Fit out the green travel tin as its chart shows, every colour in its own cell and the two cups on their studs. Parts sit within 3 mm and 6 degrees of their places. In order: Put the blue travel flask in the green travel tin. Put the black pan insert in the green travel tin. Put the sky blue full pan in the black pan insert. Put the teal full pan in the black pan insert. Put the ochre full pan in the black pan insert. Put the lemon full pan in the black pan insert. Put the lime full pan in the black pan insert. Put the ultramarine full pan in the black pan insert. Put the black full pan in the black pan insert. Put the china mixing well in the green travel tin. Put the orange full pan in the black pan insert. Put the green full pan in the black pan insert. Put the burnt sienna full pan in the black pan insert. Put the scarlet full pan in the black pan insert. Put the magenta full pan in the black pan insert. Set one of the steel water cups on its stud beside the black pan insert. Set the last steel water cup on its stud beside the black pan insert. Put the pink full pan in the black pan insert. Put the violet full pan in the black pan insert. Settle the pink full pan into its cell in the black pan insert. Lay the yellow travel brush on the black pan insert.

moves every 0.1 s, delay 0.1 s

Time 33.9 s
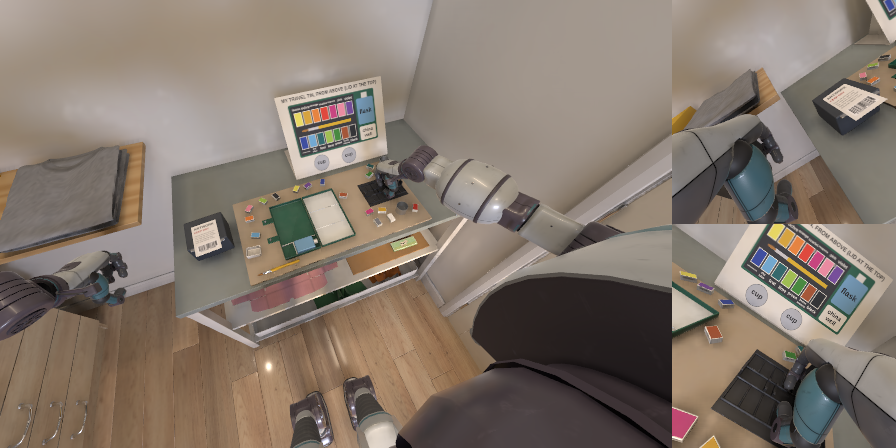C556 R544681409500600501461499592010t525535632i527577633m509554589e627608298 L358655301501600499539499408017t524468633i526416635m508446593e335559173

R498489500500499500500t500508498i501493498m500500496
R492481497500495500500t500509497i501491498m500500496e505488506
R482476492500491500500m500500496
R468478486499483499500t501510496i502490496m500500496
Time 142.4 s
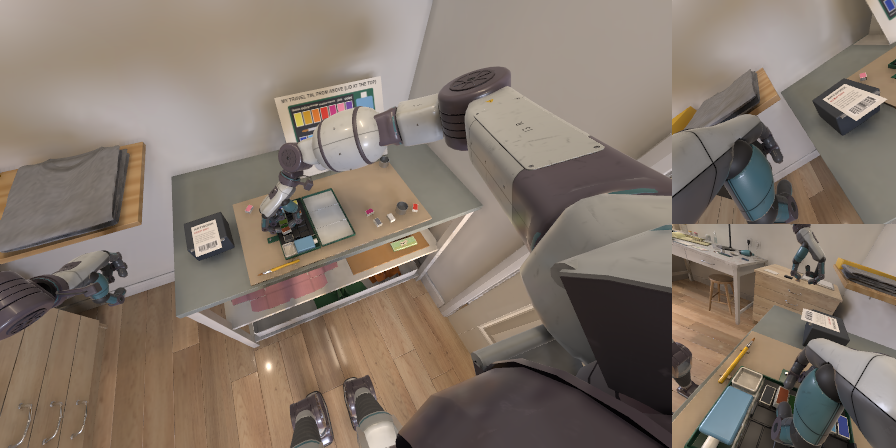C556 R454675358518596480407511465012t524535633i526579636m509556578e562566355 L358655301501600499539499408017t524468633i526416635m508446593e335558174

R499506500
R497503501
R497502501
R499501500503501505500
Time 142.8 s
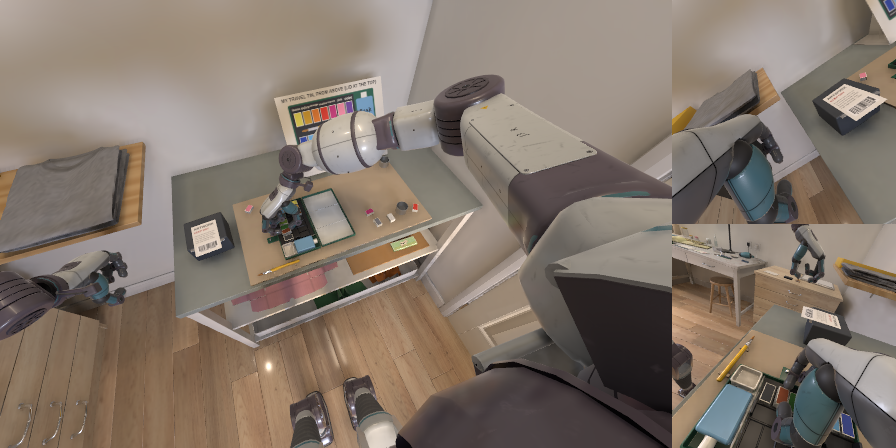C556 R454677358518596479407510465012t524535633i526579636m509556578e561569354 L358655301501600499539499408017t524468633i526416635m508446593e335558174

R502502499506501511500
R504503497507501513500
R504503498506501511500
R502502499503500507500e514503496
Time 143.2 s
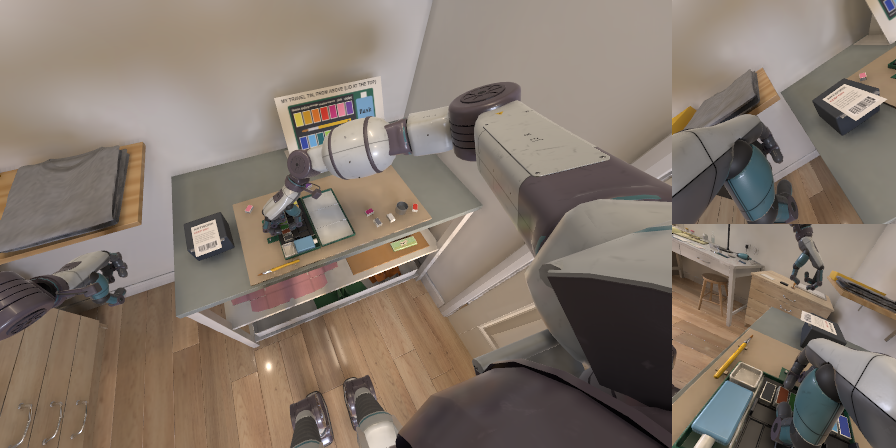C556 R453677358505599486406500466013t524535633i526579636m509556578e568571353 L358655301501600499539499408017t524468633i526416635m508446593e335558174

R501502499501500503500
hold
hold
R500498500
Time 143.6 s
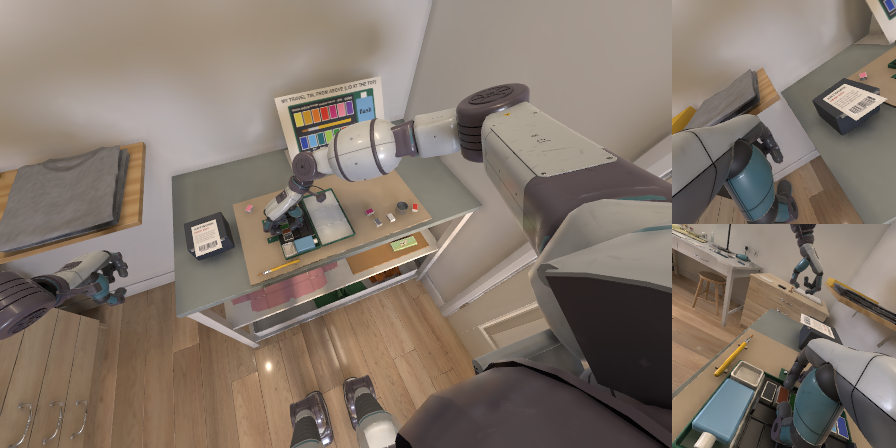C556 R454677358501599488406497466012t524535633i526580636m509556578e572571352 L358656301501600499539499408017t524468633i526416635m508446593e335558174

R500493500499500499500
R499489501496500493500
R498489502493499487500
R496494502493499487500
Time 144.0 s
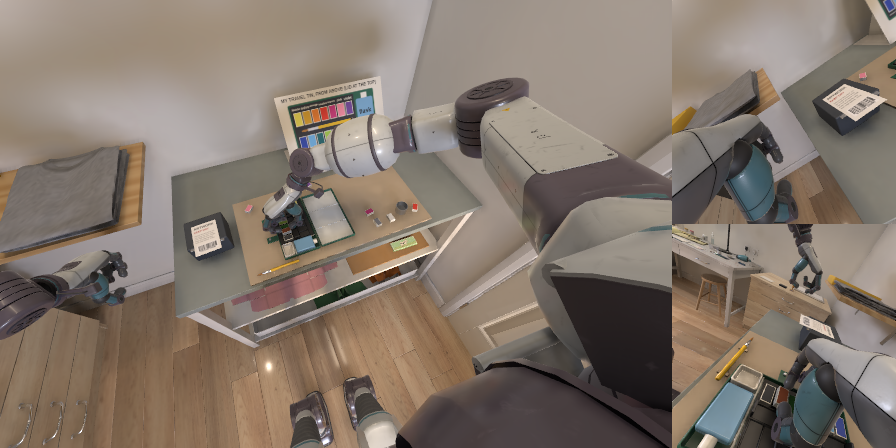C556 R454674358507599485406501466012t524535633i526579636m509556578e570569353 L358655301501600499539499408017t524468633i526416635m508446593e335558174

R497500501495499490500
hold
R501500501499500498500
hold
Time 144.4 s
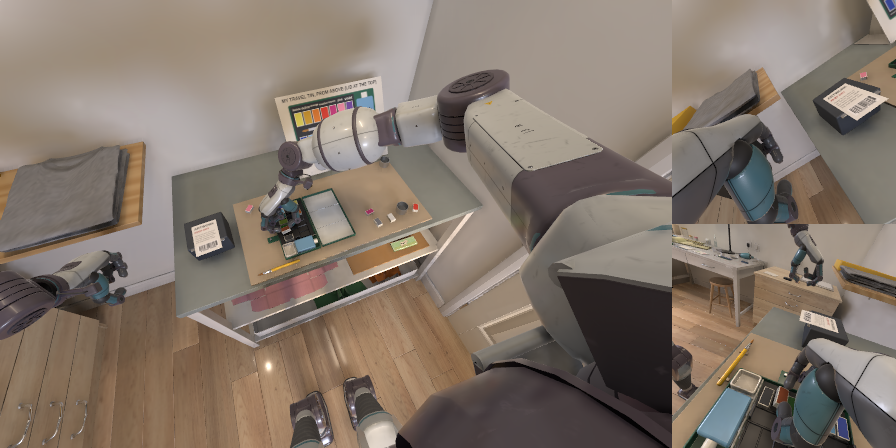C557 R454673358518596479407510465012t524535633i526579636m509556578e562567355 L358655301501600499539499408017t524468633i526416635m508446593e335558174

hold
hold
R499500500
hold
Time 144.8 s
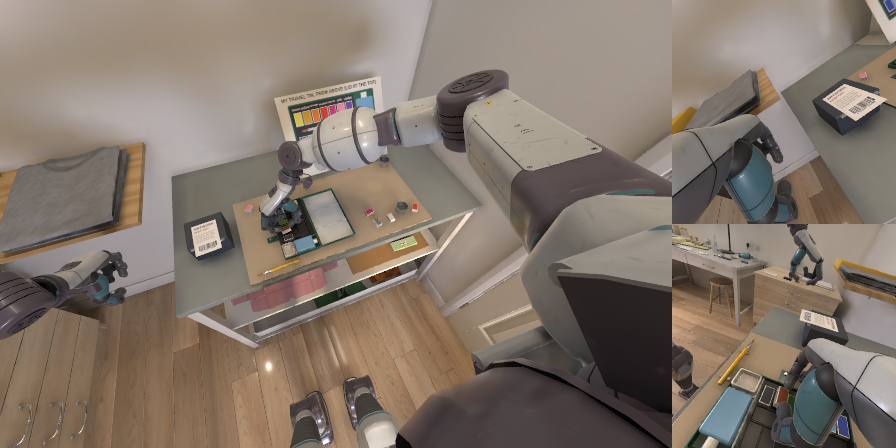C556 R454674358518596479407510465012t524535633i526579636m509556578e561567355 L358655301501600499539499408017t524468633i526416635m508446593e335558174

hold
R501504500501500501500
R501507500501501501500
R501508499501501501500
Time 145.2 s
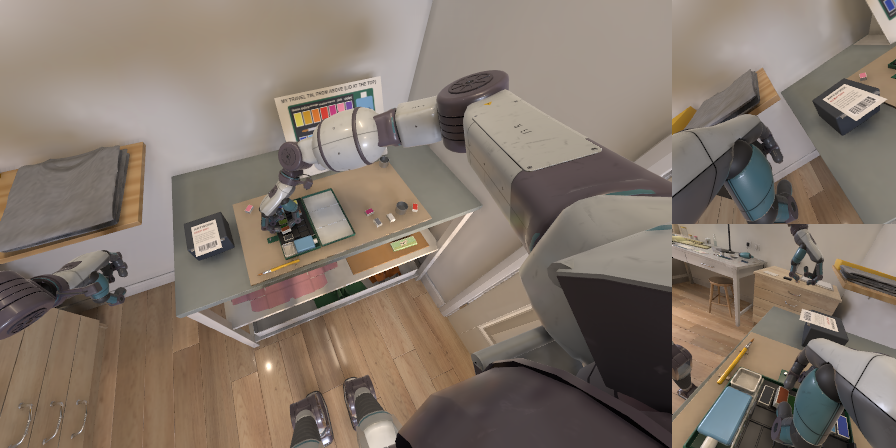C556 R454675359518596479407510465012t524535633i526579636m509556578e561567355 L358655301501600499539499408017t524468633i526416635m508446593e335558174

R500505500
R498503501
R497502502500500501500
R499502500503500506500e510502498
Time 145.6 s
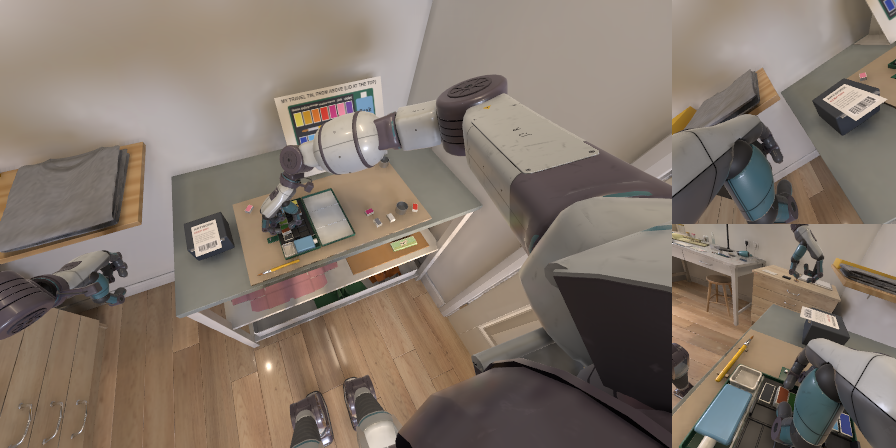C556 R453676359517596480406509466013t524535633i526579636m509556578e562569354 L358655301501600499539499408017t524468633i526416635m508446593e335558174

R502503498506501511500
R504503497507501513500
R504503498505501511500
R502502499503500507500
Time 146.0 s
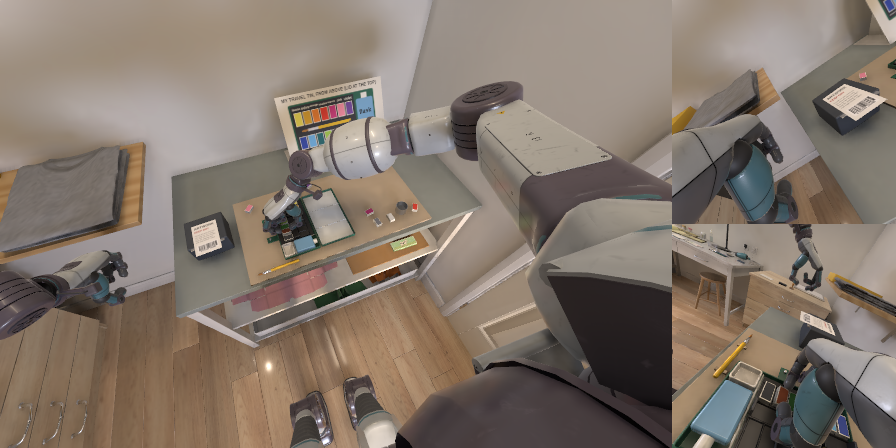C556 R453677359505599486406500467013t524535633i526579635m509556578e569571353 L358655301501600499539499408017t524468633i526416635m508446593e335558174

hold
hold
hold
R500497500
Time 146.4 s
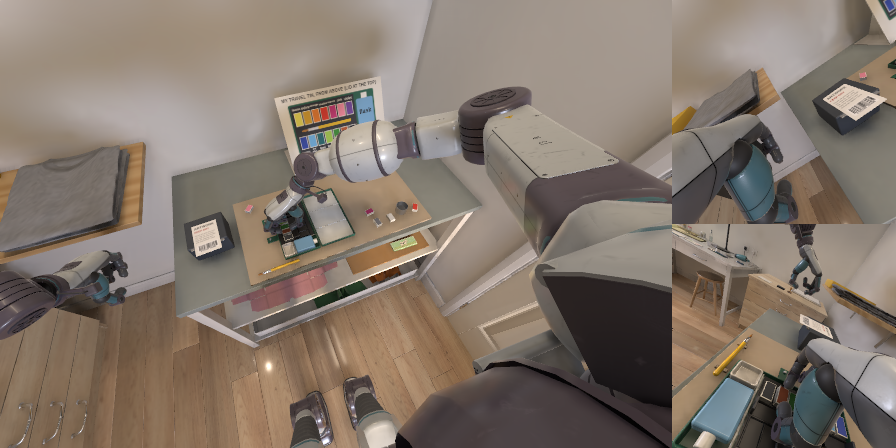C556 R454677359499599489406496467012t524535633i526579636m509556578e573572352 L358656301501600499539499408017t524468633i526416635m508446593e335558174

R499493500499500499500
R499489500496500493500
R498489500493499488500e475482510
R498494499493499487500e472485508
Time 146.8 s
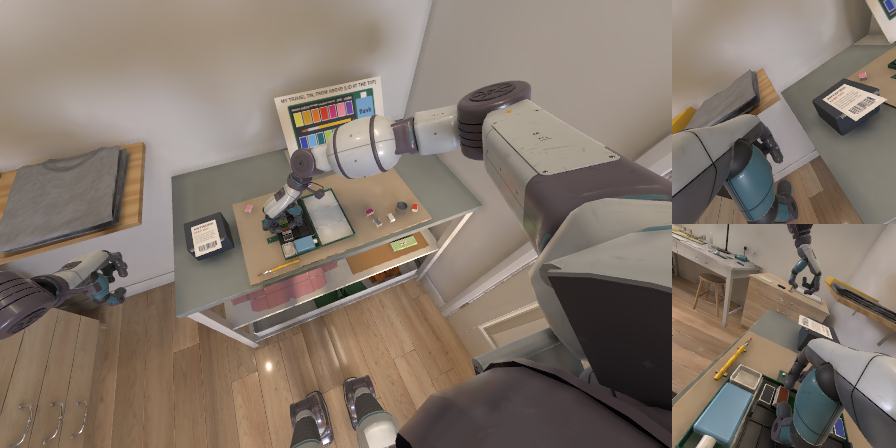C556 R454674358505599486406500467013t524535633i526579636m509556578e571570352 L358655301501600499539499408017t524468633i526416635m508446593e335558174

R498500499495499490500
hold
R501501500499500498500
hold
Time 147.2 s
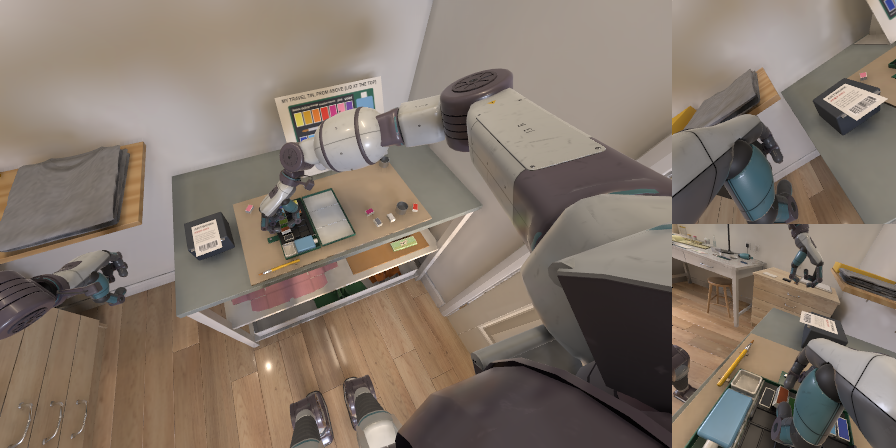C556 R454674358516597480407509466013t524535633i526579636m509556578e563567355 L358656301501600499539499408017t524468633i526416635m508446593e335559174

hold
hold
hold
hold
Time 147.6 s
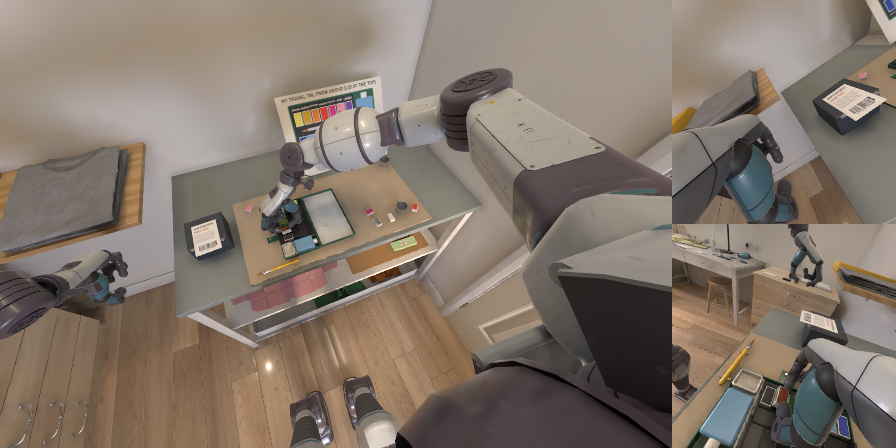C556 R454674358517596480406509466013t524535633i526579636m509556578e563567355 L358655301501600499539499408017t524468633i526416635m508446593e335559174

R500503499504499501500
R501506499507499502500
R501507499506499501500
R501506500
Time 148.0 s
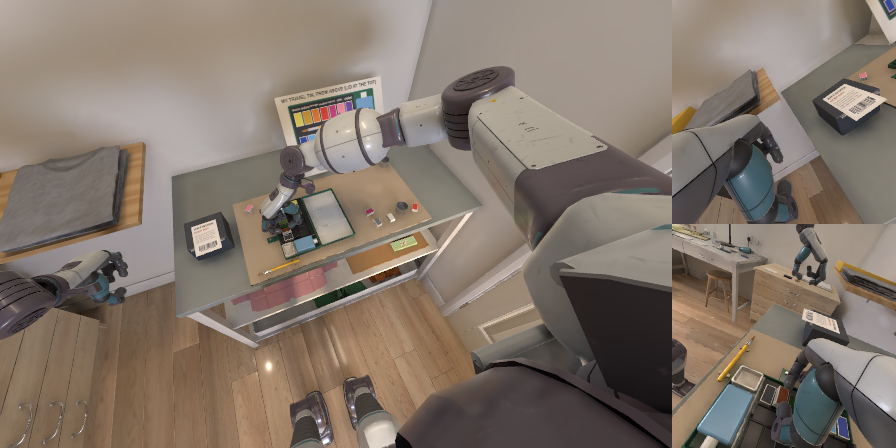C557 R454675358515598485407509465013t524535633i526579636m509556578e563566355 L358655301501600499539499408017t524468633i526416635m508446593e335559174

R498504501
R496502502500500501500
R498502500503501506500
R502503498506501511500
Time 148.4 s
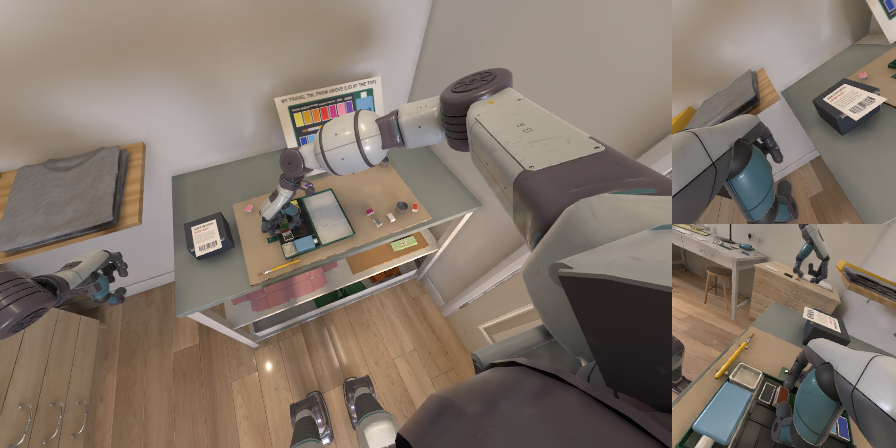C556 R453677358515598487407510465013t524535633i526579636m509556578e563567355 L358656301501600499539499408017t524468633i526416635m508446593e335559174

R505503497507501513500e529507494
R505503498506500511500
R502502499503500507500
R500502499501500503500
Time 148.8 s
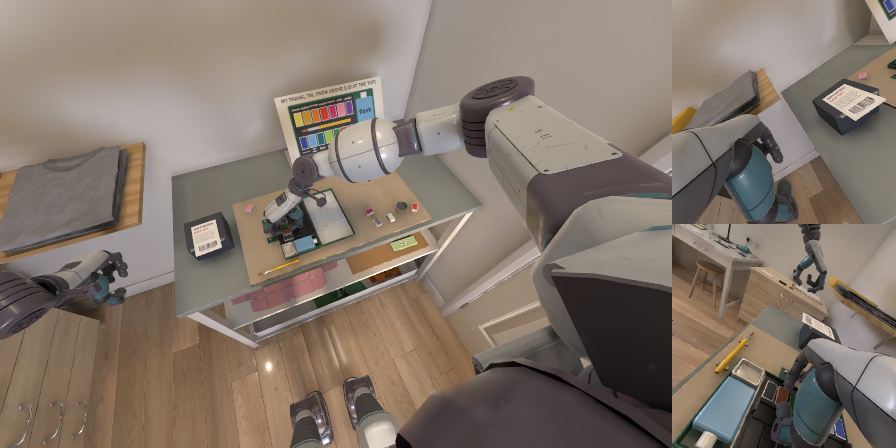C556 R454677358498600496406497466013t524535633i526579635m509556578e572569353 L358655301501600499539499408017t524468633i526416635m508446593e335558174

hold
hold
R500501500t500504499i501495498
R500500500t500501499i500498499
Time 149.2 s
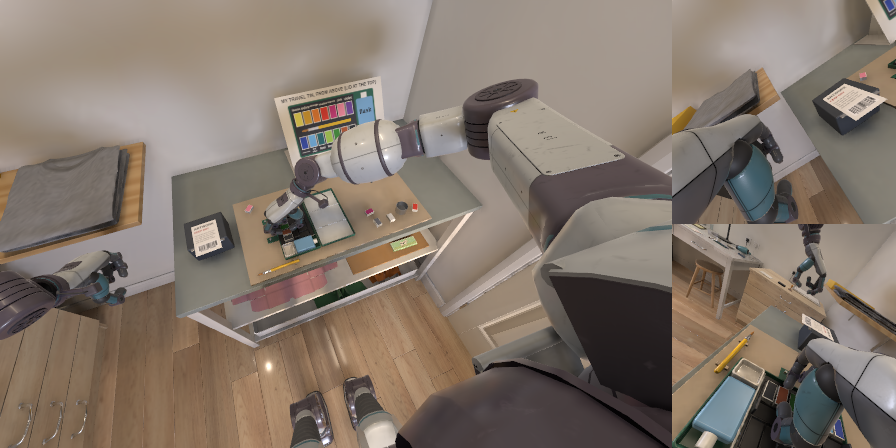C556 R454677358497600497406496467013t524535633i526579636m509556578e574569352 L358655301501600499539499408017t524468633i526416635m508446593e335558174

Rt500499500i500501500
hold
Rt500498500i500502500
hold
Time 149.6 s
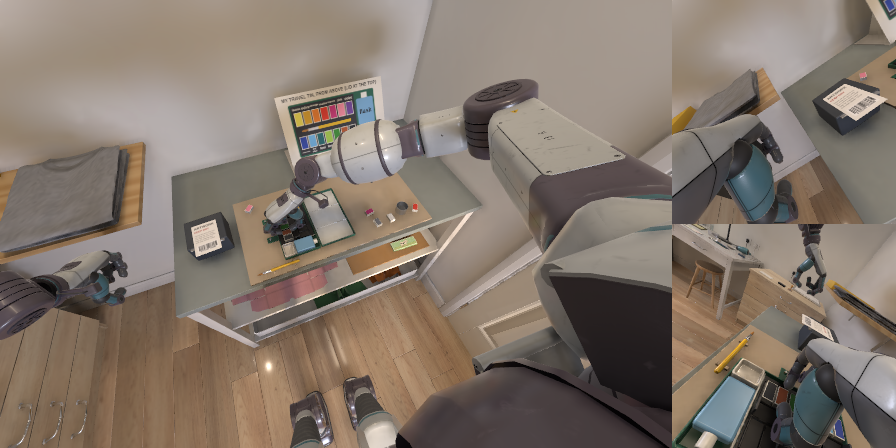C557 R454677358497600496406496467013t524534633i526580635m509556578e574570352 L358655301501600499539499408017t524468633i526416635m508446593e335558174

Rt500496501i499503500
R500499500t500497500
R500495500i500502500
R502490500i500502500m500500502
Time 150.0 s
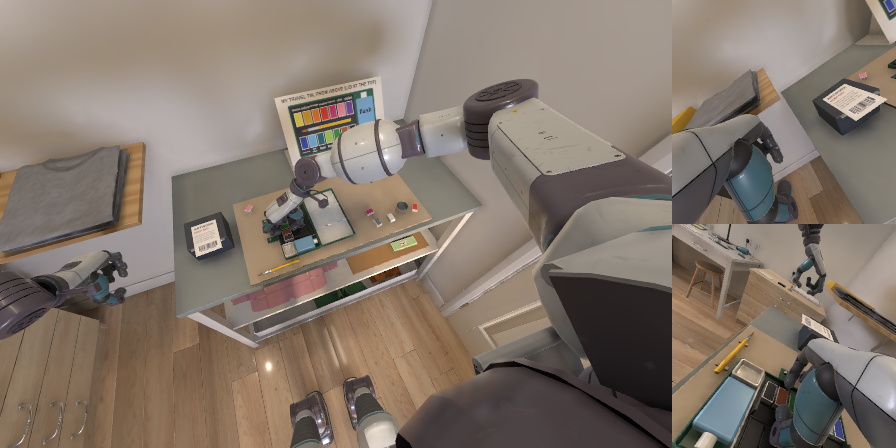C556 R454677358497600496406496467019t524531633i526583636m509556578e574570352 L358655301501600499539499408017t524468633i526416635m508446593e335558174

R509483502500498500500t500501500m500499507
R519480504500495500500e518489498
R533484507500492500500m500500507e527493494
R545489511500489500500m500500507e533498490
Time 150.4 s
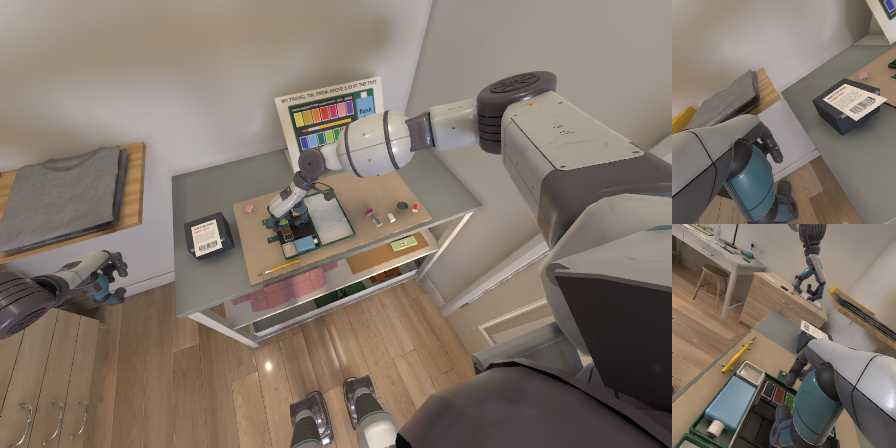C556 R459670359497600497407496462018t524531633i526585636m509555585e579566352 L358655301501600499539499408017t524468633i526416635m508446593e335558174

R555495512499487500500m500500507e536501488
R559498514500486500500e535501487
R561501514500485500500e532501487
R561500515500485500500e529499487
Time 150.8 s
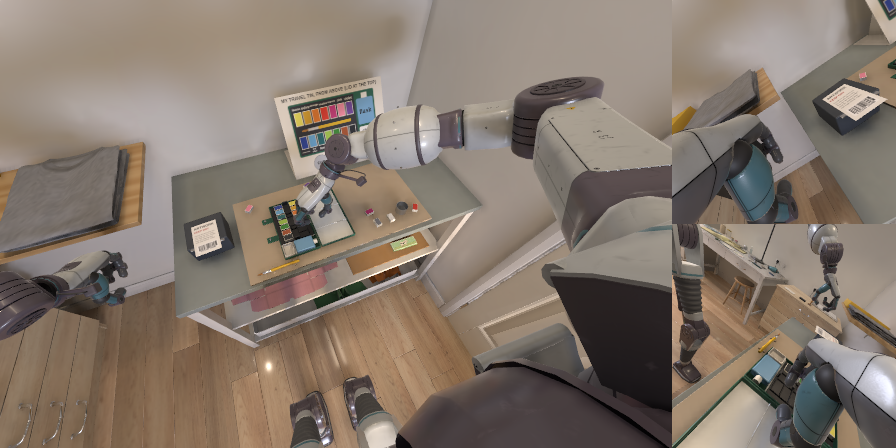C556 R482668364497600497416496446018t524531633i526585636m509555592e594565347 L358655301501600499539499408017t524468633i526416635m508446593e335558174

R562500515500485499500e525497488
R562501515500485499500m500500501e522496489
R561501514500484499500e520495490
R561501514499485499500e518495491
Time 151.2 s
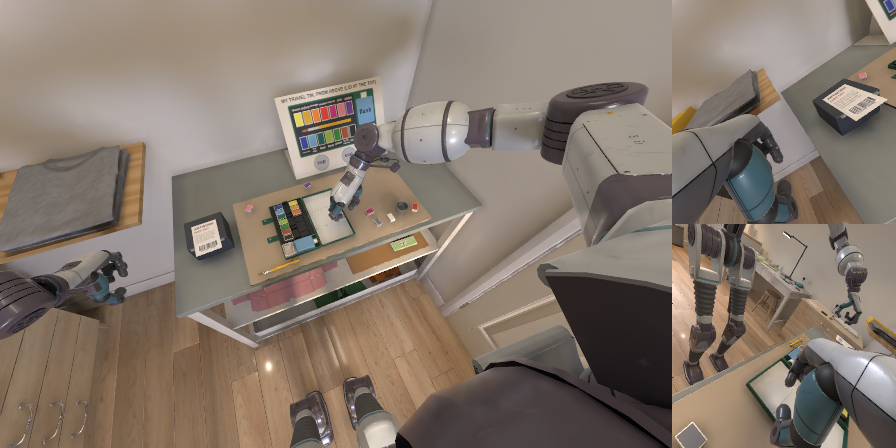C556 R508668371497600498430496429018t524531633i526585636m509555593e606564341 L358655301501600499539499408017t524468633i526416635m508446593e335558174

R561501515500485499500e516495492
R562501515500485499500e515494492
R562501514500485499500e513494492
R562501515500485498500e512495493
